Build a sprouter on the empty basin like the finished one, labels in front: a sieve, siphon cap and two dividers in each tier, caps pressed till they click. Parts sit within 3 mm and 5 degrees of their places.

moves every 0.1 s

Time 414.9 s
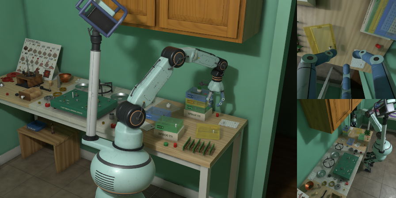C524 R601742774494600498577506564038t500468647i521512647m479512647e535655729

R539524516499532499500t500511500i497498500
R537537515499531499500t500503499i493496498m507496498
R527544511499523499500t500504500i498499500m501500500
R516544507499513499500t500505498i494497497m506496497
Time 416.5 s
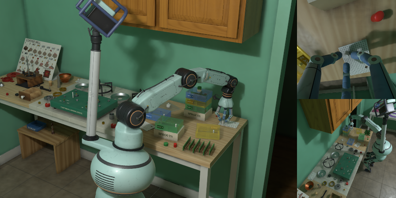C524 R618772781493600497597507524024t500480647i517510647m483510647e552686736

R500511500t500505500i495498500m505497500
R500507500t500505500i495497500m505497500
R500502500t500505500i495497500m505497500
Rt500505500i495497500m505497500
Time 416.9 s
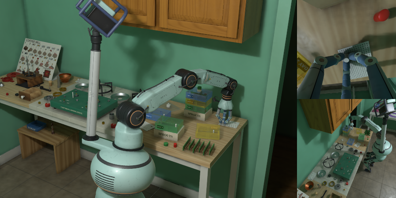C524 R618775781493600497597507524011t500486647i512507647m488506647e552687737

Rt500504498i495497497m505497497
Rt500509494i487492491m513493491
Rt500515491i481488486m520489486
R500499500t500516491i480488486m520489486
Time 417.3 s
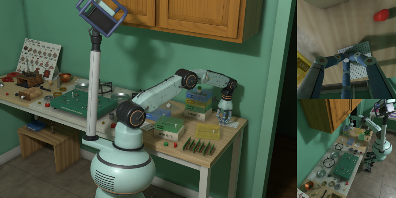C524 R618775781493600497597507524008t500487646i511506646m490505646e552687737

R500491500
R499481500
R495467498t500515492
R489455496
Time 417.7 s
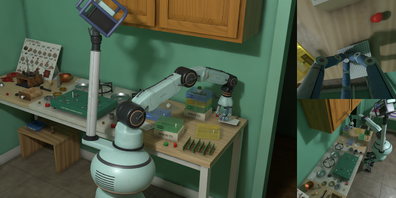C524 R617767781494600497597507524008t500488646i511506646m490505646e550682736

R471450490
R452450483499499501500
R439451479
R435457477
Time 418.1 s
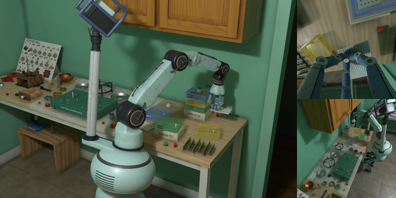C524 R599746774494600497597507525008t500488646i511506646m490505646e535655730

R434472476499499502500
R434487476
R435495477
R434499477499499502500
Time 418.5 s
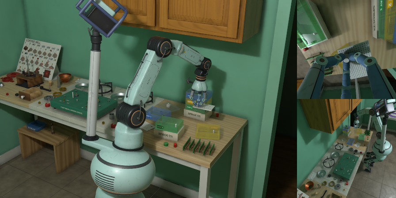C524 R570737764493600497596508526008t500488646i511506646m490505646e513635719

R434500477
R434501477
R434502477499499502500
R436505477
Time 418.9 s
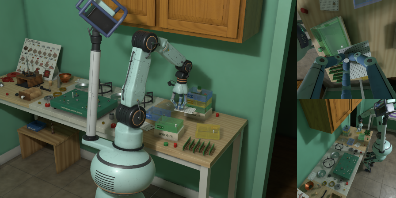C524 R542737754492600496596509527008t500488646i511506646m490505646e494626707

R444516480
R456527485499500502500
R475528492
R491522497499500501500
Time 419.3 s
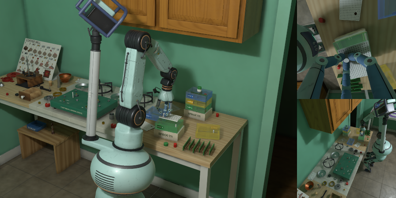C524 R523747747491599495596510527008t500488646i511506646m490505646e489624701

R498512499
hold
hold
R500500500
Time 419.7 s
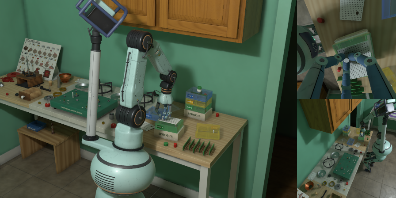C524 R522750746490599494596511527008t500488646i511506646m490505646e490625703

hold
R499503499500500502500
R499506498501500504500
R500507498
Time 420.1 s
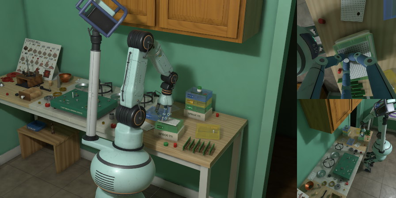C524 R522752746487599495595514527008t500488646i511506646m490505646e491625704

R500507499
R500506500
R500505500
R501504501
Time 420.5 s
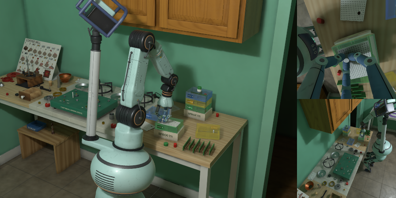C524 R522754746487599495595514527008t500488646i511506646m490505646e493626706

R502504501
R502505501
R500507500
R499511500500500498500
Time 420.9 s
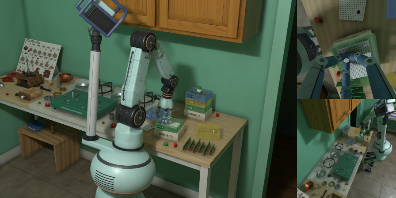C524 R522756746487599495595514527008t500488646i511506646m490505646e494626708

R499514500501500497500
R498514499502500496500
R498512499502500497500t500511494i485491490m515493491
R499507499501500498500t500504498i495497497m505497497
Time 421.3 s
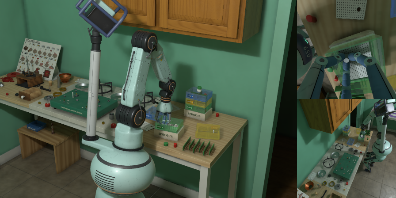C524 R522763746491600497596509527008t500487646i511506646m490505646e496627710

Rt500499500i501501500m499500500
Rt500497500i502502500m497501500
Rt500496500i503502500m497502500
hold
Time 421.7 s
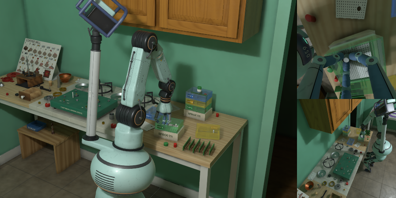C524 R522763746492600497596508527015t500484646i514508646m487507646e496627711

Rt500499500
Rm498501500
hold
Rt500499500i501500500
Rm499501500
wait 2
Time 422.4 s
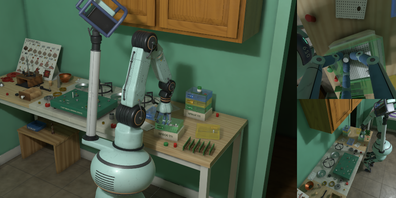C524 R522763746492600497596508527019t500482646i515509647m485509647e496627711

R500499500
R500492500
R501482501500499500500
R504468503501496500500
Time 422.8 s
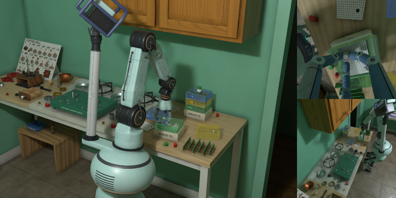C524 R522757746492600498595508529020t500482646i515509647m484509647e494626708

R511458508502491500500t500495500i504503500m496503500
R528451519503480500500
R543452529505469499500i504502500
R553459536506462498500m498501500
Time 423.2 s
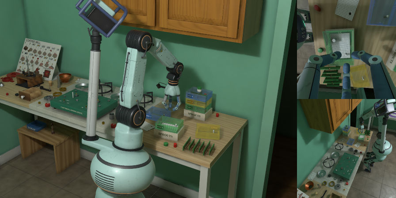C524 R536736756493600502579504561029t500477646i519511647m481511647e489624702

R556470538506460497500
R557484538506459497500
R557494538506459496500
R558500538506458495500
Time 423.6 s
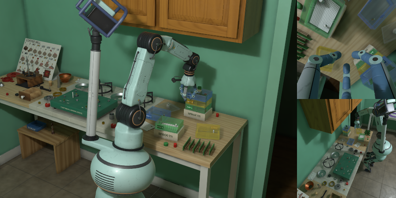C524 R561730773495600507530495595030t500477646i520511647m480512647e503630714

R556501538506459494500
R557501539507459494500
R558501539506459493500
R558502538506459492500
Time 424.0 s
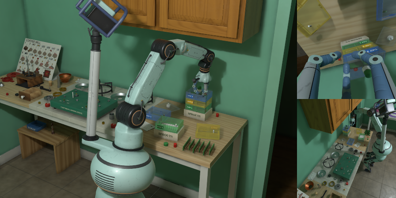C524 R585730789497599513469487594030t500477646i520511647m480512647e520642726

R555502538506460492500
R552502535505463492500
R548501532505467492500
R541504527504472493500
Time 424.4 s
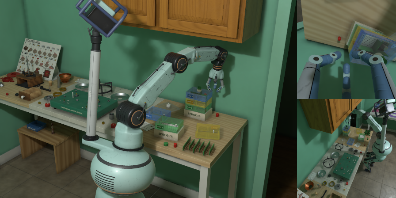C524 R607730804499598518424487564030t500477646i520511647m480512647e538664736

R531509521503478494500
R519519514502486496500
R508533506
R503544502501499499500
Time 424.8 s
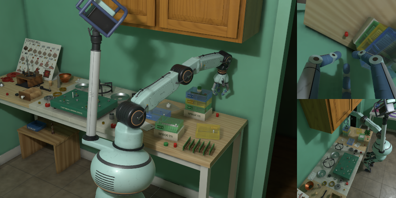C524 R613741809500598520414489549030t500477646i520511647m480512647e546682741

R501548501
R500550500
R500549500
R500542500
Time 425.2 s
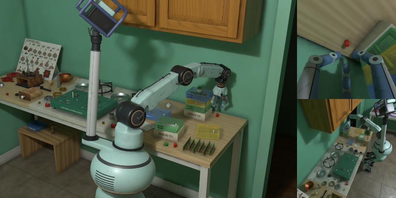C524 R613762809500598520414489549030t500477646i520511647m480512647e547684742

R500529500
R500518500
hold
hold
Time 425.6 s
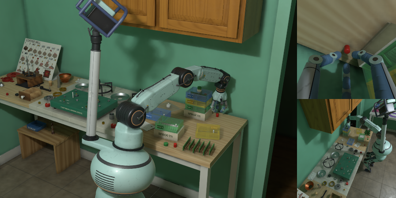C524 R613768809500598521414490549030t500477646i520511647m480512647e547687743

hold
R500500500
R500501500
R499506499
R498511498
R498513498
